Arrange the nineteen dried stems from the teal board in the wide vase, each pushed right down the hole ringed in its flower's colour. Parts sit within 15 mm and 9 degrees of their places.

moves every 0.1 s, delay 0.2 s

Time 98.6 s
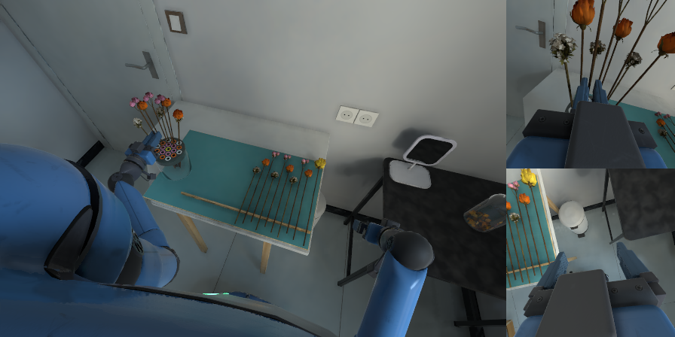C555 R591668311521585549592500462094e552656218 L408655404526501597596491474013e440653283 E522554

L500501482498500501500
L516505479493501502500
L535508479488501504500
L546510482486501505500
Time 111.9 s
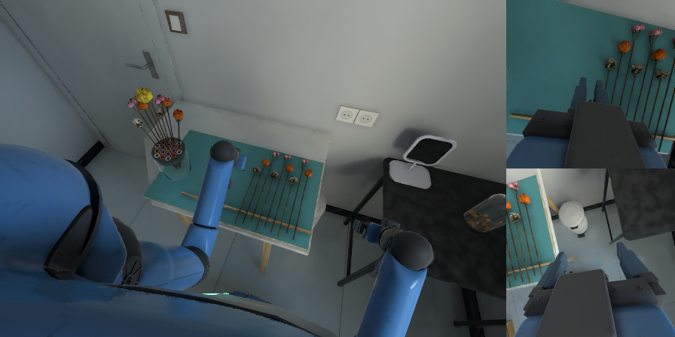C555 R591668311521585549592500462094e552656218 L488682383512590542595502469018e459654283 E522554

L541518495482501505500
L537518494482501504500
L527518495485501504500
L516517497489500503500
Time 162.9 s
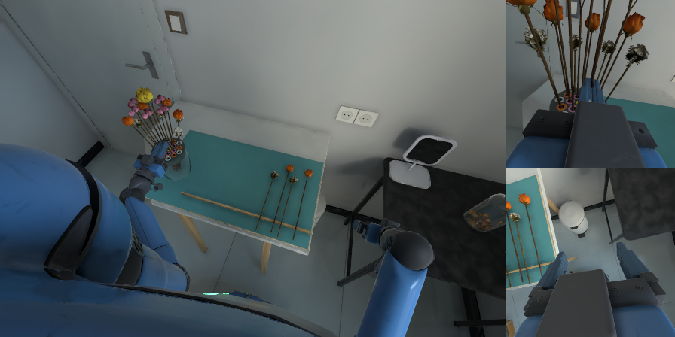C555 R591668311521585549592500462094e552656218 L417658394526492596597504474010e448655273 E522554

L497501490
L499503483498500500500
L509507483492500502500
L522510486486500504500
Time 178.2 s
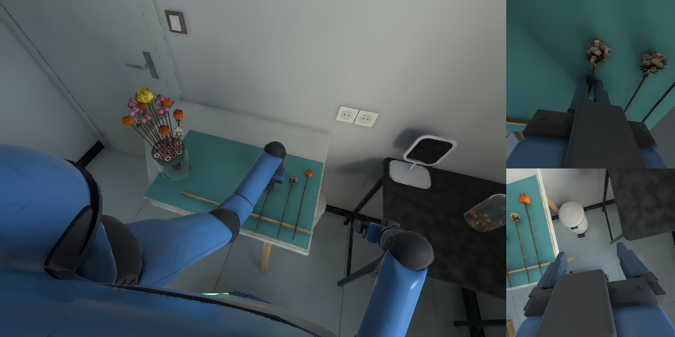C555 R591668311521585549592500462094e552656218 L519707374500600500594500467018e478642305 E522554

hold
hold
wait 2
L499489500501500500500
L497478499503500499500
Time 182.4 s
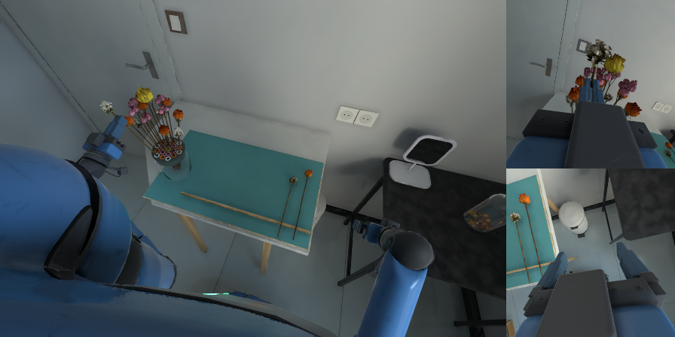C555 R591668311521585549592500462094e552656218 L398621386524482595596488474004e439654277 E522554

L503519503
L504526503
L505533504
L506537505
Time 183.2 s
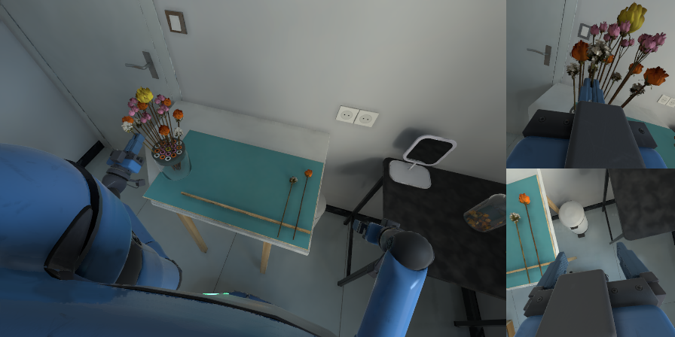C555 R591668311521585549592500462094e552656218 L401645389524482595596488474004e443654275 E522554

L503518502
L502511501
hold
L501502500
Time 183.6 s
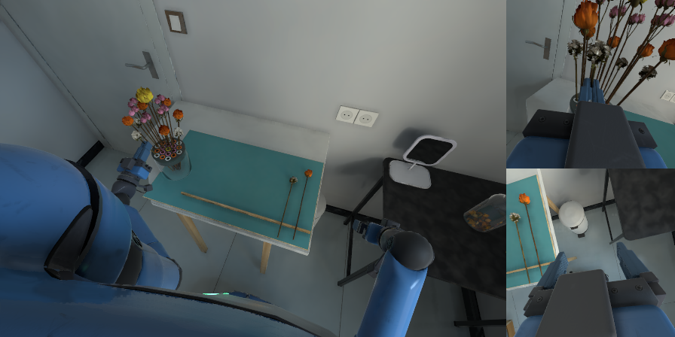C555 R591668311521585549592500462094e552656218 L403655391524483596596488474004e443654276 E522554

hold
hold
L500500501
hold
hold
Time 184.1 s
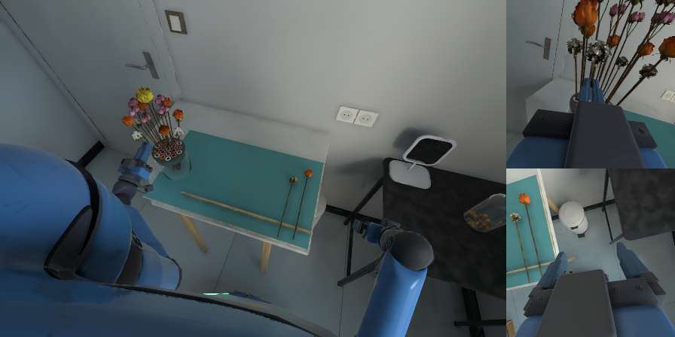C555 R591668312521585549592500462094e552656218 L403655391524482595596488474004e442654277 E522554

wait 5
L500500500500500500510
L500500500500500500509
hold
hold
L500499500500500500504
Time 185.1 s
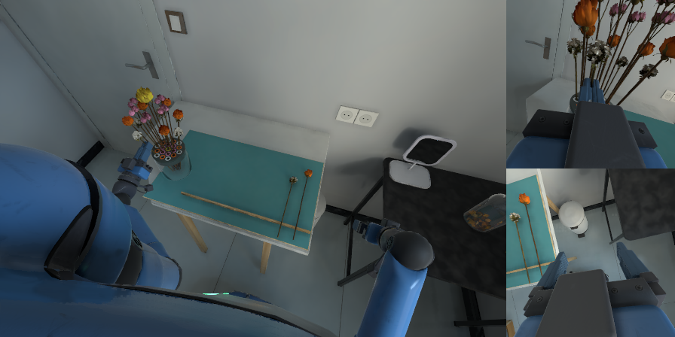C555 R591668311521585549592500462094e552656218 L403655391524483596596488474007e442654276 E522554

L499501494
L497504484499500501500
L504506480494501502500
L517505482488501504500
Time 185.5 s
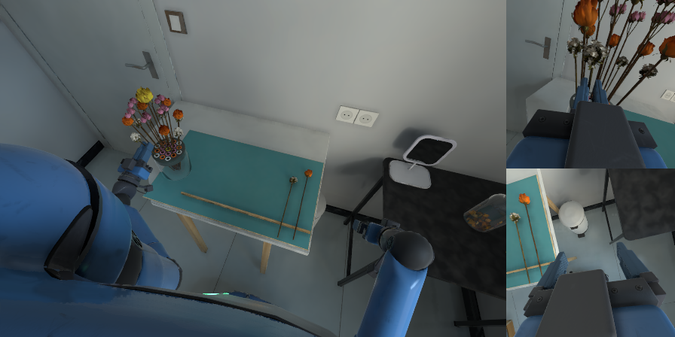C555 R591668311521585549592500462094e552656218 L403656390524483596596488474013e443654276 E522554

L530504487485501506500
L541504492483502506500
L547505495482502506500
L549506497482502506500
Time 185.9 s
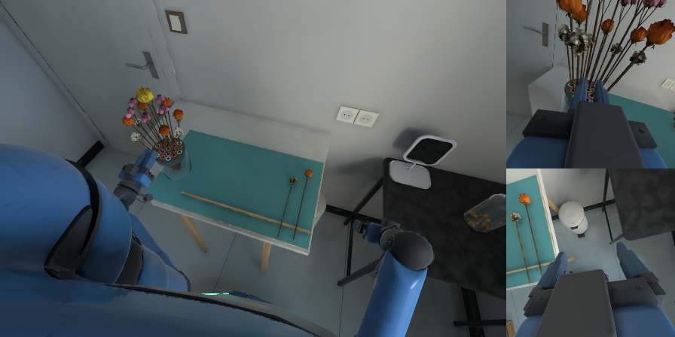C555 R592668311521585549592500462094e552656218 L410658382526500597596490474018e450656268 E522554

L551507498482502506500
L553508497482502506500
L553509497483502506500
L553509497483502506500
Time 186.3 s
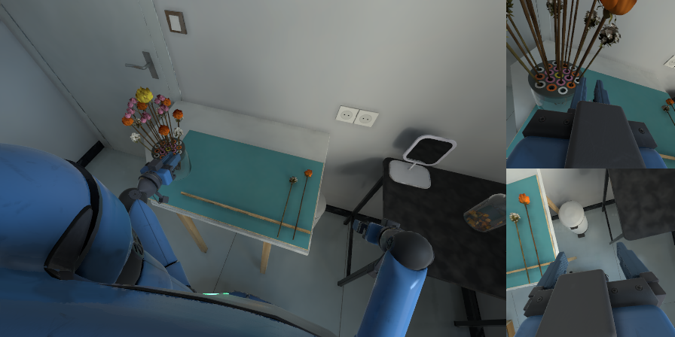C555 R591668311521585549592500462094e552656218 L432661381527529592596492475018e457656259 E522554

L553510497483502506500
L553511497484502506500
L553512496484502506500
L553512496484501505500
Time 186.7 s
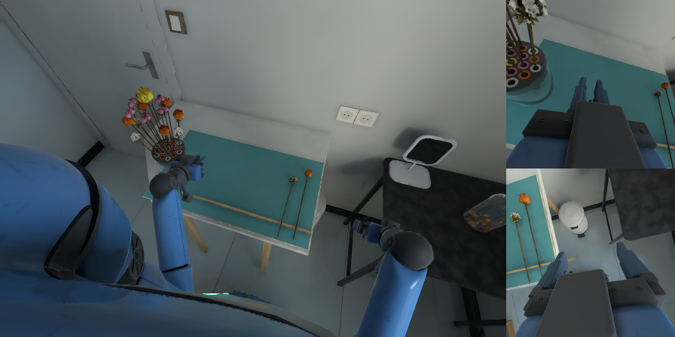C555 R591668311521585549592500462094e552656218 L456665379525554580596494474018e455656257 E522554

L553513495485501505500
L553513495485502505500
L552513494485502504500
L552513494486502504500
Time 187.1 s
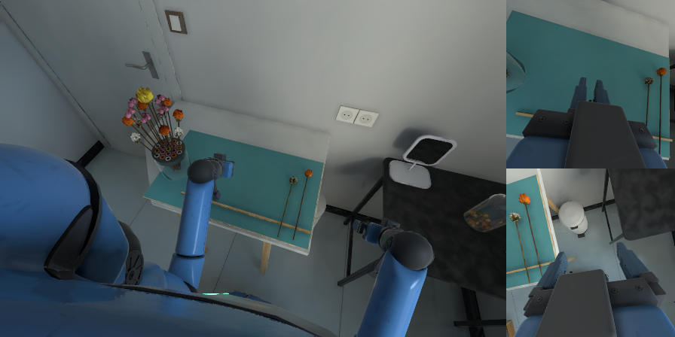C555 R591668311521585549592500462094e552656218 L480670377520573565596497474018e455656265 E522554

L552514493486502504500
L553514492486502505500
L552514492487501505500
L551514492487501504500
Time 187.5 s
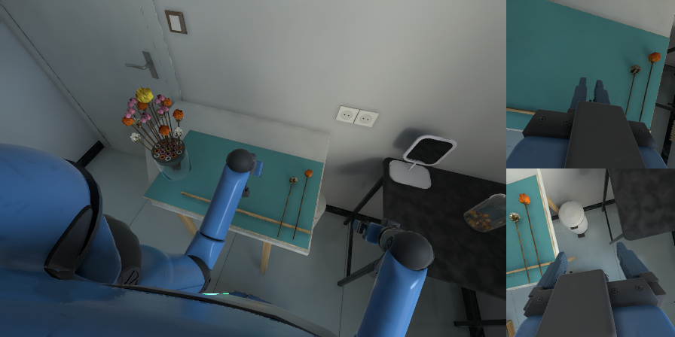C555 R591668311521585549592500462094e552656218 L503677374516587547596498472018e462654279 E522554

L551515491486502504500
L551516491486502504500
L551517491487501504500
L550518490487501504500
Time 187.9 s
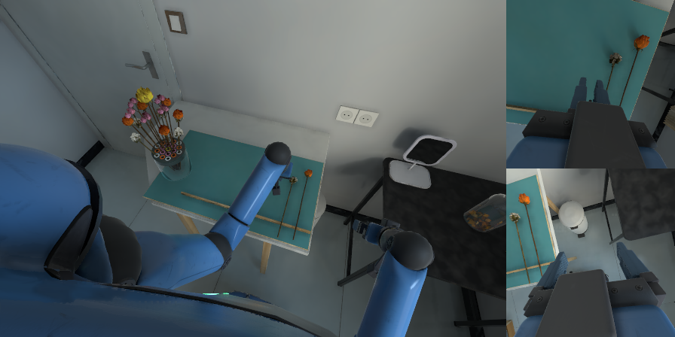C555 R591668311521585549592500462094e552656218 L527683370509596528596500471018e476648292 E522554

L541519491487502504500
L530520492488502503500
L518519495492501502500
L506516498496500500500
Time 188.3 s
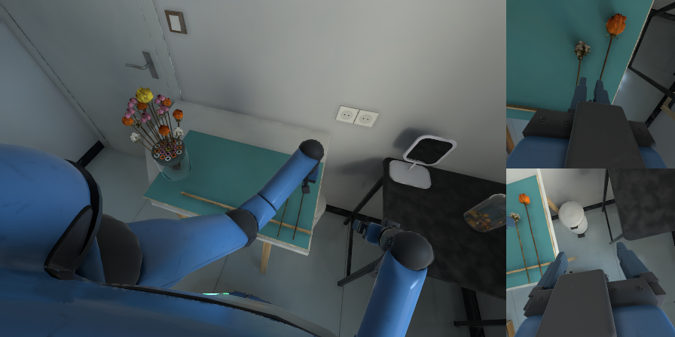C555 R591668311521585549592500462094e552656218 L548692366502600507595501469018e492637304 E522554

L500510500
hold
L499500500
hold
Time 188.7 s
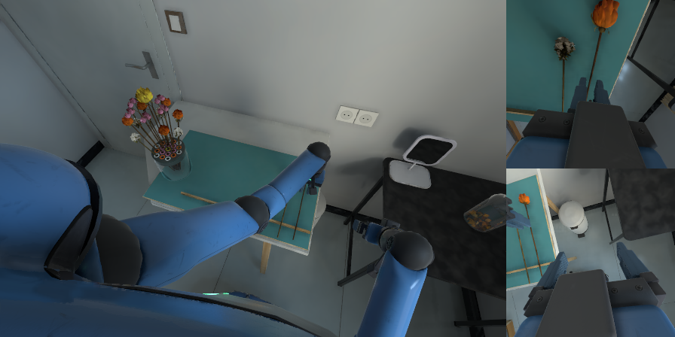C555 R591668311521585549592500462094e552656217 L553699365500600499595500468018e497631308 E522554

hold
L500505500
L500513500
L501516500501500500500
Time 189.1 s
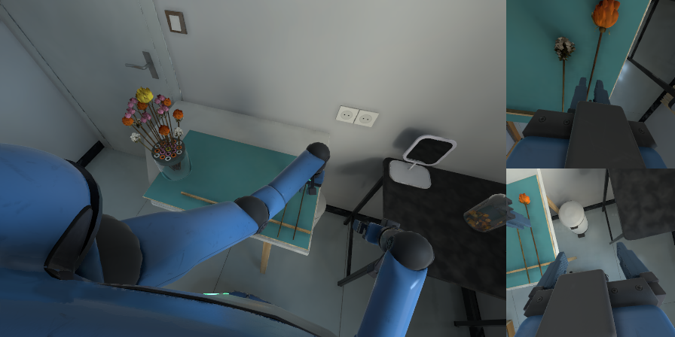C555 R591668311521585549592500462094e552656218 L552699365500600499595500468018e497632308 E522554

L501516500
L500511500
hold
hold
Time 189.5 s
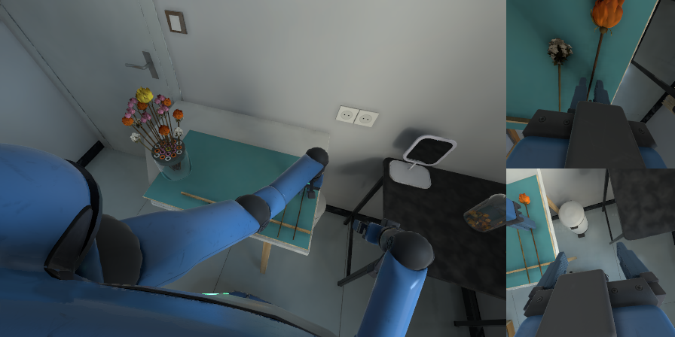C555 R591668311521585549592500462094e552656218 L553706365500600500595500468018e498630309 E522554

L499500499500500500482
hold
L500500500
hold
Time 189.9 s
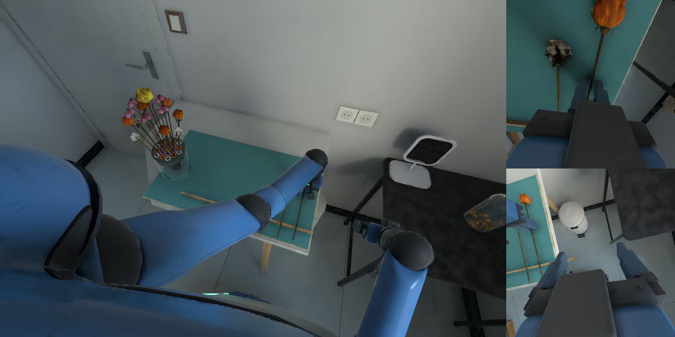C555 R591668311521585549592500462094e552656218 L553707365500600500595500468018e498630309 E522554

hold
hold
hold
hold
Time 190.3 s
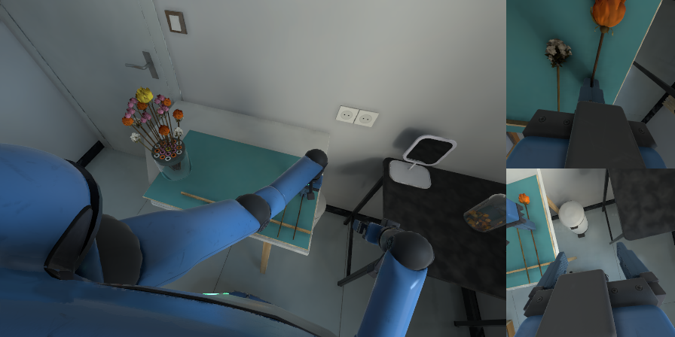C555 R591668311521585549592500462094e552656218 L553707365500600500595500468004e498630309 E522554

L500490500501500500500
L498479501503500500500
L490471503507500498500
L482466504510500497500
L472465504512499497500
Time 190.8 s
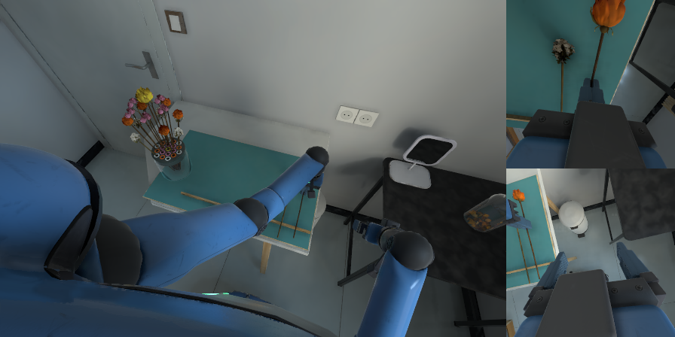C555 R591668311520585549592500462094e552656217 L552701365501600504595500468004e497632307 E522554

L465465505513499496500
L460467505514500496500
L458469506514499497500
L457471505513499497500
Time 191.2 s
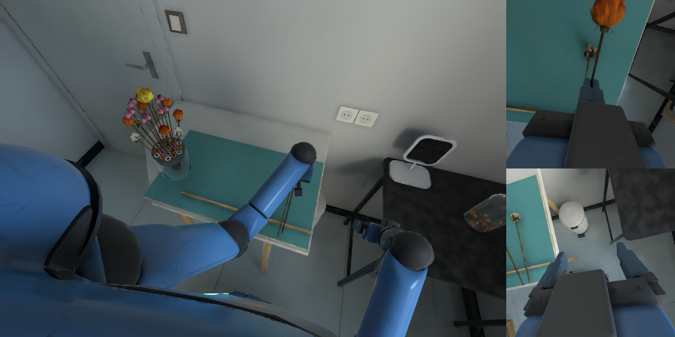C555 R591668311520585549592500462094e552656218 L539685368507597523595500469004e485644297 E522554

L456472504513499497500
L455472503513499497500
L455472503513500496500
L454473503514500496500
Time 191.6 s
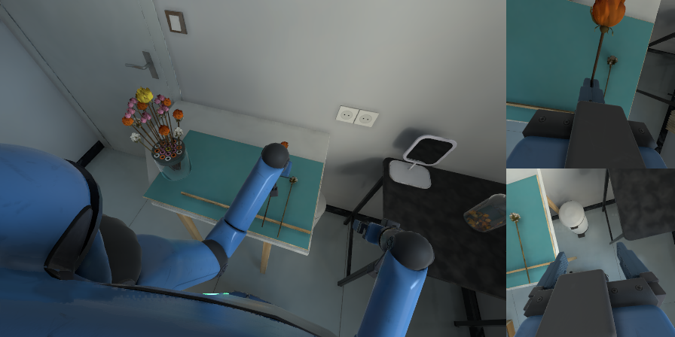C555 R591668311520585549592500462094e552656218 L520672369512590542595501470004e471651287 E522554

L454473502514499497500
L454474502514499497500
L454474502514499496500
L454474501514499496500
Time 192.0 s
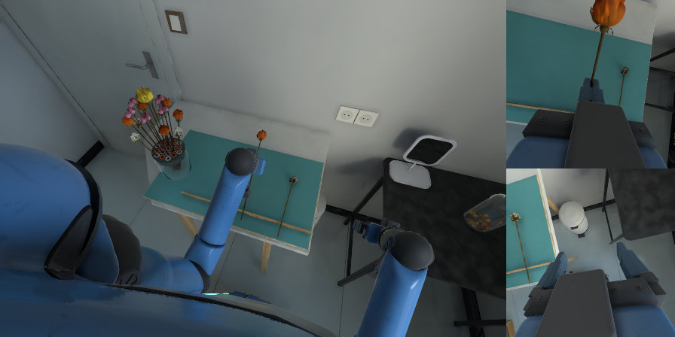C555 R591668311520585549592500462094e552656218 L499660370518579559595501470004e460655275 E522554

L454474501514499496500
L454474501514499496500
L454474501514499496500
L454474501514499496500
